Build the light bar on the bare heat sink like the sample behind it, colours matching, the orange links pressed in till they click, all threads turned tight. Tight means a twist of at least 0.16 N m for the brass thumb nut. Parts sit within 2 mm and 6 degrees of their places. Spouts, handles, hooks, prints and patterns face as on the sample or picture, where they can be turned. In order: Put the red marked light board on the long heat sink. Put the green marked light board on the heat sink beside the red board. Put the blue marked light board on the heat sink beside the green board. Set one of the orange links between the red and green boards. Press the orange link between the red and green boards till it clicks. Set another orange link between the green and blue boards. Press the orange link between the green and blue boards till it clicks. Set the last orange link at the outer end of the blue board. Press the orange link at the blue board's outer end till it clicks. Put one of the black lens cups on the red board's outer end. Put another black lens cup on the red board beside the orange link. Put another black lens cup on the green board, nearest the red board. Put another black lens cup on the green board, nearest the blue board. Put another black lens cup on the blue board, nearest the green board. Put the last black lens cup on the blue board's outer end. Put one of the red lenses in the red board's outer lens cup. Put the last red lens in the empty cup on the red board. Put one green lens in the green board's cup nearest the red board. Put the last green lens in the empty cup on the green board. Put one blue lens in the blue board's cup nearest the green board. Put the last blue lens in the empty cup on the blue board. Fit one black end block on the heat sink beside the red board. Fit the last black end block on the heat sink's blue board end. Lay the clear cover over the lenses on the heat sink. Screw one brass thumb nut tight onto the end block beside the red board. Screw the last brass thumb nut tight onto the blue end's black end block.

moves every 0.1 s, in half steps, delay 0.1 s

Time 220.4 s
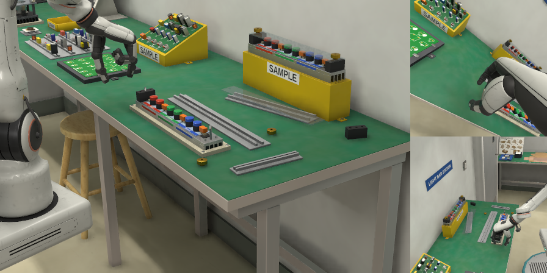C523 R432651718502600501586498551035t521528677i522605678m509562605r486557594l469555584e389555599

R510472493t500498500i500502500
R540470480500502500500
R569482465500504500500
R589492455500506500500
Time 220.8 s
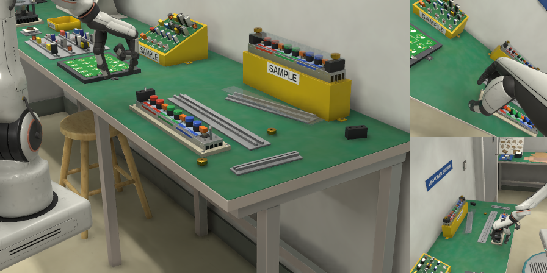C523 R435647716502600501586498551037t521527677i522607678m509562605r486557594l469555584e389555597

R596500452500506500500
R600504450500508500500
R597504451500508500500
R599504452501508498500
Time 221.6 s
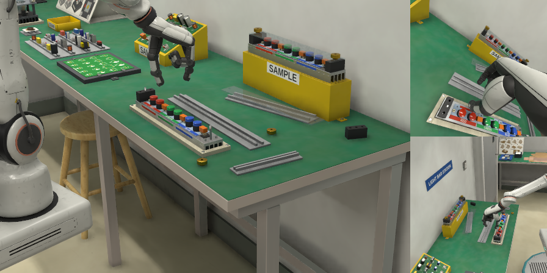C523 R477648696500600501590500543037t521526677i522607678m509562605r486557594l469555584e392555595

R600506450500508497500
R599506452500508497500
R599506452500506497500
R599506452500506497500
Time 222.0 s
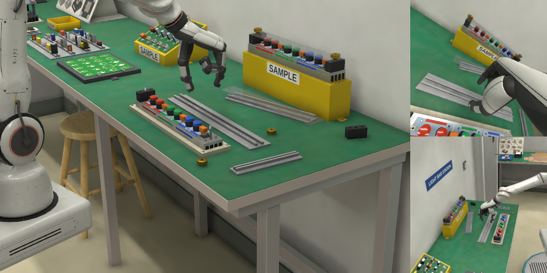C523 R498650686500600501593500538037t521526677i522607678m509562605r486557594l469555584e398555599

R599506452500508497500
R599506452500508497500
R599506452500508497500
R598506453500508497500
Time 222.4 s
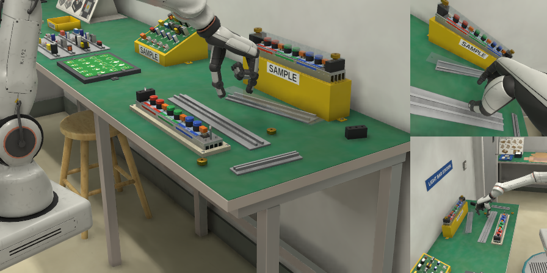C523 R520651675500600501594500533037t521526677i522607678m509562605r486557594l469555584e408558603

R598504453500506497500
R599506452501506496500
R599506452501508496500
R598506453500508497500
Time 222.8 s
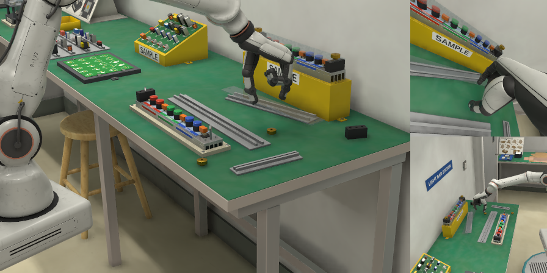C523 R541653665500600501596500529037t521526677i522607678m509562605r486557594l469555584e421562606

R598504453500506497500
R597506455500506497500
R597506455500508497500
R599506455500508497500
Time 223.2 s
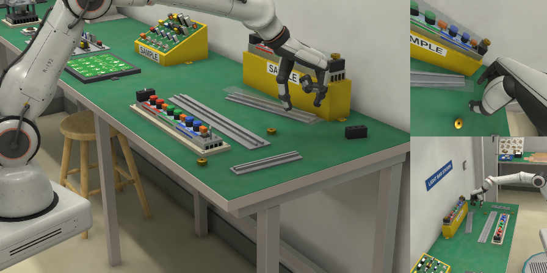C523 R562654655500600501597500524037t521526677i522607678m509562605r486557594l469555584e436571607

R598508453500506497500
R590510457500506497500
R581512463500506497500
R558512473
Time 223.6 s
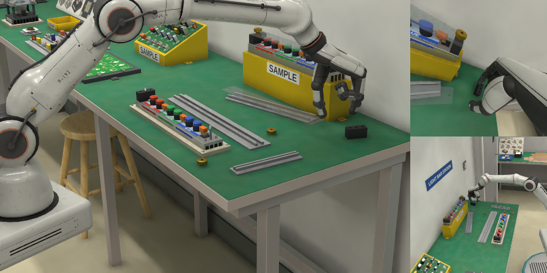C523 R583656645500600500598500519037t521526677i522607678m509562605r486557594l469555584e452584607

R536514485501502496500
R516506495
R503500500
hold
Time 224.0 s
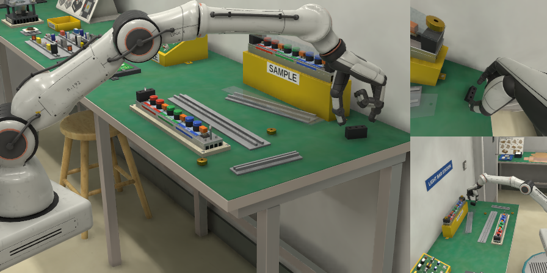C523 R593659641501600501598499518037t521526677i522607678m509562605r486557594l469555584e459594606

hold
hold
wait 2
R496496502
hold
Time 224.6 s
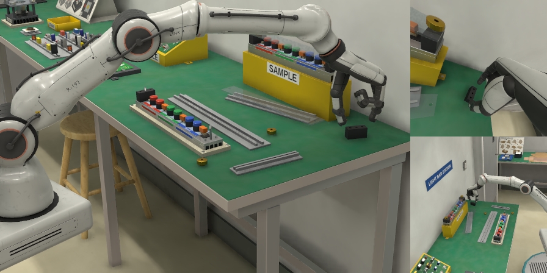C523 R593659641501600500598498518037t521526677i522607678m509562605r486557594l469555584e459593606

hold
hold
R499504502
R499512502
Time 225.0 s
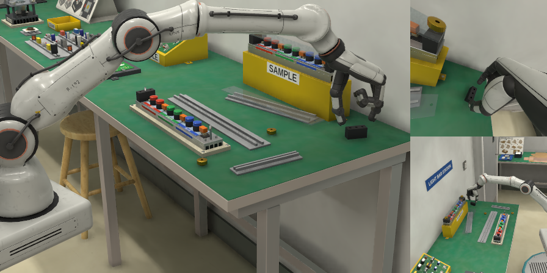C523 R593659641502600500598498518037t521526677i522607678m509562605r486557594l469555584e459593606

R499522502500502500500
R499524502
R497518500
R497510500t500504500i500497500
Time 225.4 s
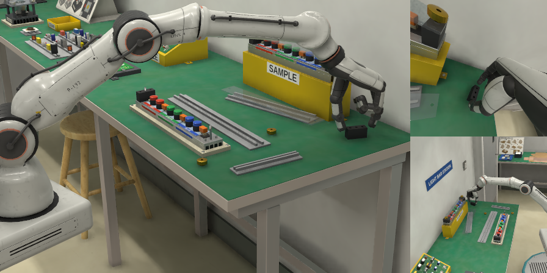C523 R593664642501600500599499517037t521526677i522607678m509562605r486557594l469555584e459594607

R497504500t500506500i500495500
R498502499t500506500i500495500
R498500499t500505500i500495500
Rt500499500i499495500
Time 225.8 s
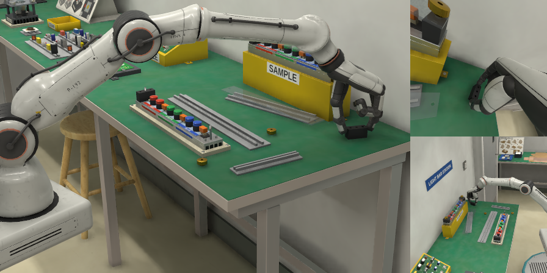C523 R593666641501600500599499517030t521531677i522603678m509562605r486557594l469555584e459594607

Rt500501500i500499500
Rt501508498i501492498m500500499r500500498l501500499
Rt501517497i502486497m500499495r500500496l501501496
Rt502521495i502481495r500500496
R497496500m500500495r500500496l501501496
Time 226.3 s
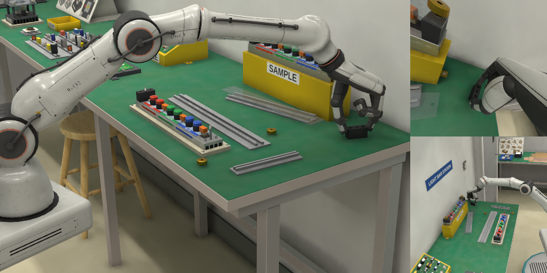C523 R593666641501600500599499517027t521532676i522600678m509562603r486557592l470556583e459594607

R496484499t501520496i502480496m500500495r500500496l501501497
R487468498498498499500r500500496l501501497
R459460494498494499500m500500496r500501496l500501497
R427464490500492500500m500500496r500501496l500501497
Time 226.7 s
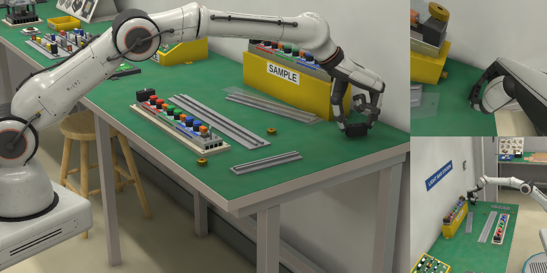C523 R592663641502600500598498517026t521533676i521600678m509562597r486557587l470557578e458592606

R406468485500490500500
R395472483502488501500m500500496r499501496l500501497
R390476482500488503500
R390480482498488503500m500501497r499501497l500501498
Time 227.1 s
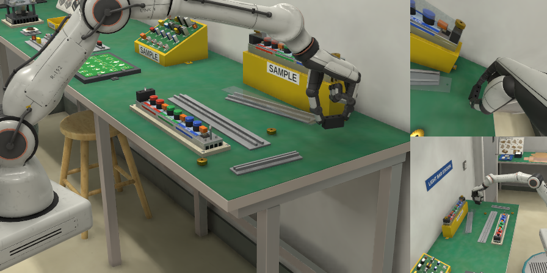C523 R574656639503600501597497525026t521533676i521600678m509562592r486558583l470558575e442574602

R390480482499486504500m500502498r500502498
R390480482499486504500
R392480484500488503500
R391482485499488504500
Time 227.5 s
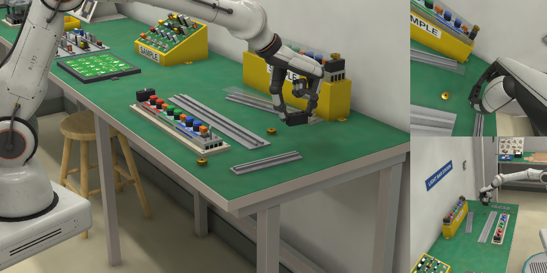C523 R550652635503600500594497534027t521533676i521600678m509563589r486560580l469559573e421561597

R389480481499486504500
R390480482499486504500
R390480482499486504500
R390482482499486504500
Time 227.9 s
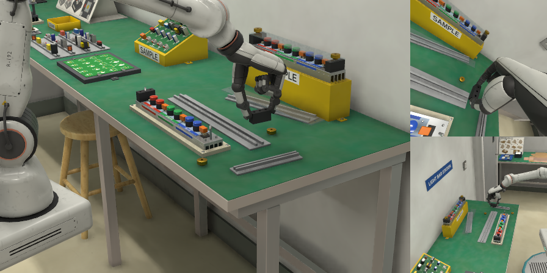C523 R527648631503600501591497542027t521533676i521600678m509564589r486560580l469559573e400555592

R398488483501488506500
R408494486501490506500
R433504489499492504500
R458510493499494504500
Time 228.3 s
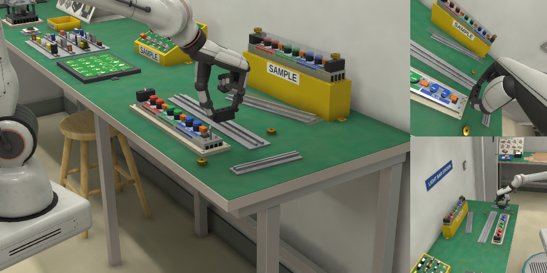C523 R505646628503600501587497550027t521533676i521600678m509564589r486560580l469559573e379555588

R481508498
hold
hold
hold
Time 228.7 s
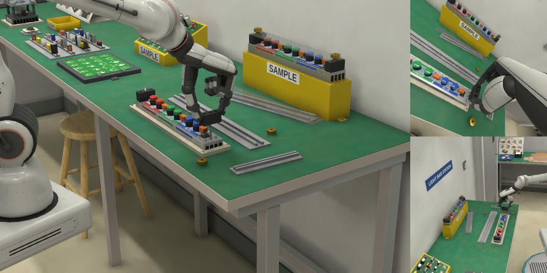C523 R499647627501600501586498552027t521533676i521600678m509564589r486560580l469559573e375555587

hold
hold
R501500498
hold
hold
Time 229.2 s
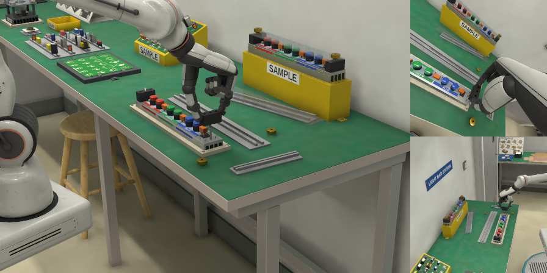C523 R499647627501600501585499552027t521533676i521600678m509564589r486560580l469559573e375555587

hold
R498504499
R498512499
R500516500
R500514500
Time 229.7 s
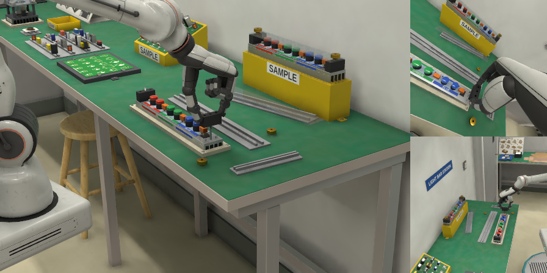C523 R499649627501600501585499552027t521533676i521600678m509564589r486560580l469559573e375555587

R498508499
R498502499501500498500
hold
hold
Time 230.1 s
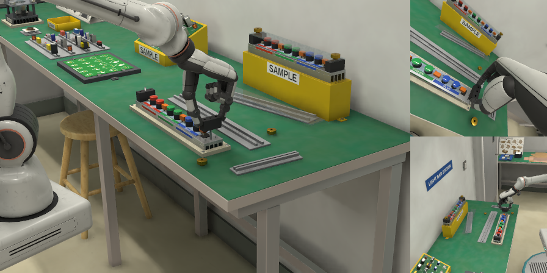C523 R499651627501600501585499552027t521533676i521600678m509564589r486560580l469559573e376555587

R500508500
R500518500
R500526500
R501526498
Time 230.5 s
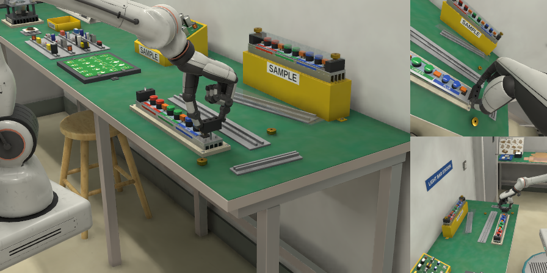C523 R499653627501600501585498552027t521533676i521600678m509564589r486560580l469559573e377555588

R500524497
R500520497
hold
R500504500
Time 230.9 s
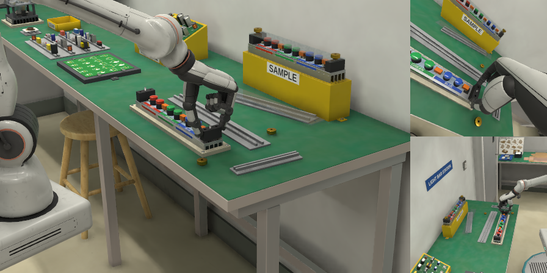C523 R499658627501600501585498552027t522533676i521600678m509564589r486560580l469559573e379555588

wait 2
Rt500515497i502485497r500501500
R501502498t500505499i501495499
Rt500499500i500501500r500499500
Rt500499500i500501500r500499500
Rt500498500i500502500
Rt500498500i500502500
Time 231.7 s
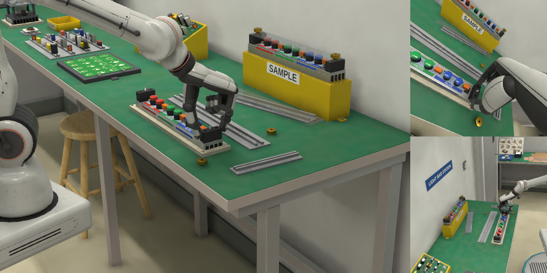C523 R499659627501600501585498552030t522531677i522602678m509564589r486559580l469559573e379555588

Rt500496500i500504500
hold
R498496499t500498500i500502500m500499507r500498503l501498505
R500486500m500497510r500498509l500498504
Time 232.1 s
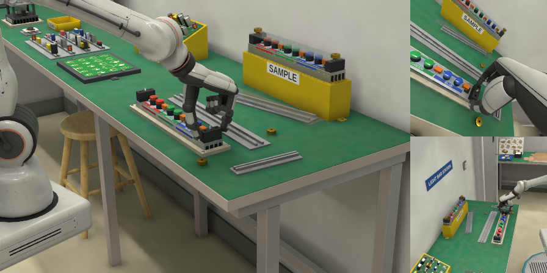C523 R499659627501600501585498552035t522528677i522605678m509564589r486559580l469559573e379555588

R502470501t500498500i500502500m499499512r499500507l501496505
R506450509t500497500i500503500m499500509r500499505l501498506
R513436520500498500500m500501506r500500503
R529452547r500500503l500501504
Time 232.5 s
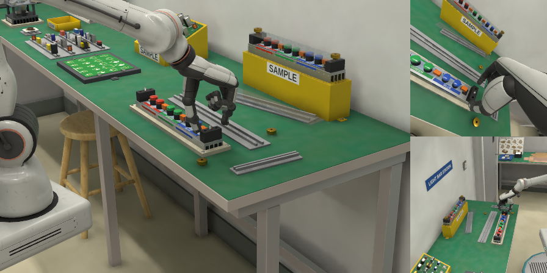C523 R500653628501600502585498552037t522526677i522608678m509562602r486558588l470555579e377555588

R546478575500496500500m500500502r500500503l500500503
R554502588r500500503
R554514588500496500500r500500503
R553520590503494500500r500500502
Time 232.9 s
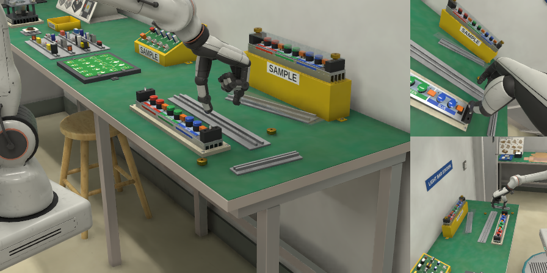C523 R508647641501600501584499554039t522525677i522609678m509562605r486557592l469555584e388554590

R551522589504494498500
R552522587
R552522587502496497500
R552522587502496497500
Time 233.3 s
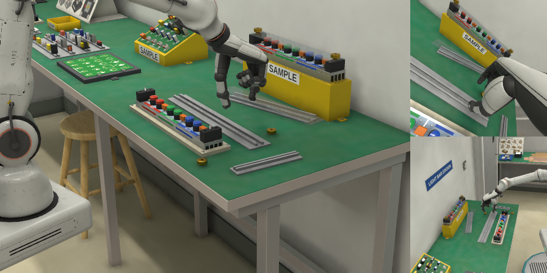C523 R520651660500600501582499557040t522524677i522609678m509562605r486557594l469555584e405556597

R552522587502496497500
R552522587502496497500
R551524586504496495500
R545524579505496496500
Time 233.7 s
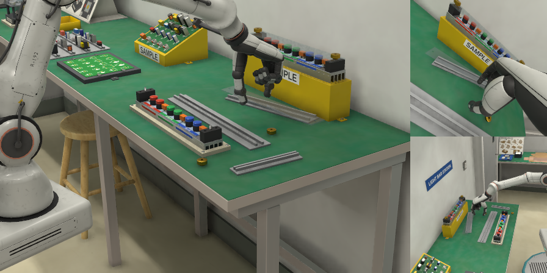C523 R532656679500600500580499559040t522524677i522609678m509562605r486557594l469555584e421563608

R540522570504496498500
R530518550502498497500
R519514532
R508508513
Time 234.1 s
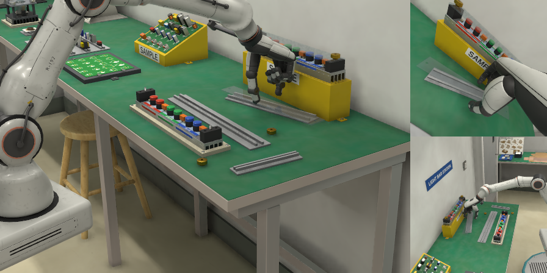C523 R541661694501600501579499561040t522524677i522609678m509562605r486557594l470555584e432571617

hold
hold
hold
hold
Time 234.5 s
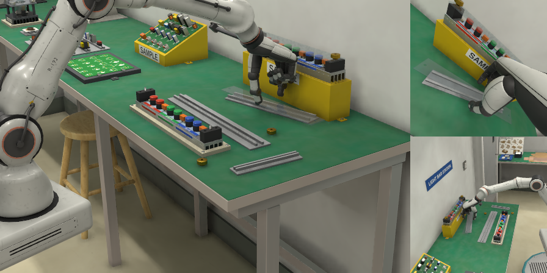C523 R542662696502600502579497561040t522524677i522609678m509562605r486557594l470555584e433572618

R500510497
R501520496
R501526496
R500522497
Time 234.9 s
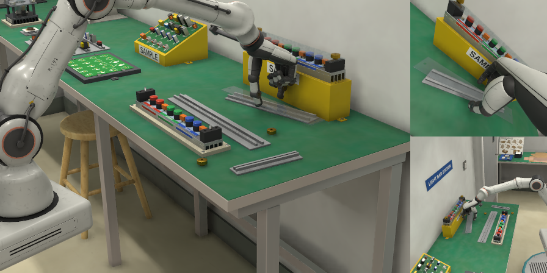C523 R542665696502600502579497561040t522524677i522609678m509562605r486557594l470555584e433572618

R497514498
hold
hold
Rt500503500i500497500
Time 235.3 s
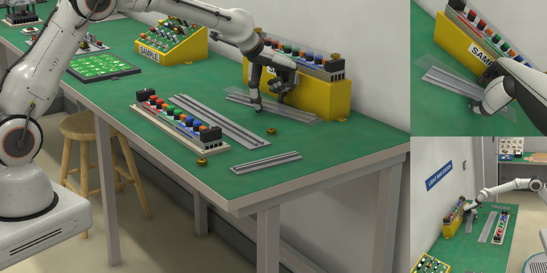C523 R542668695502600502579497561040t522524677i522609678m509562605r486557594l470555584e434573618

Rt500506500i500495500
Ri500495500
Rt500505500i500494500
Rt500504500i500494500
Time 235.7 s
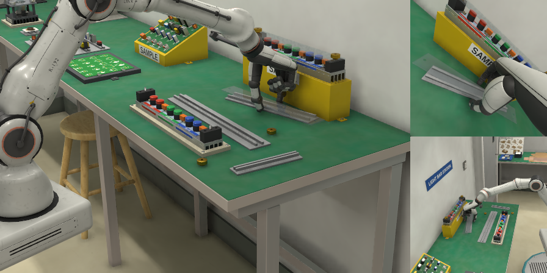C523 R542668695502600502579497561032t522530677i522604678m509562605r486557594l470555584e434573618

Rt500504500i500494500
Rt500501500i500498500
Rt500507499i500493498m500500498r500500498l501501499
Rt501513497i501486497m500499495r500500496l501501496
Rt501518496i502482496r500500496
